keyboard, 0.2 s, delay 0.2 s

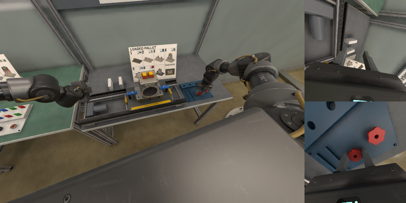R 415 714 542, 0 100 0, 99 0 -13, 39. L -392 488 406, -18 64 74, -15 -77 63, 50. Base. Camera 740, 0 84 54, 100 0 0

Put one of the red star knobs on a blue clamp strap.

R> a1 r15 x10
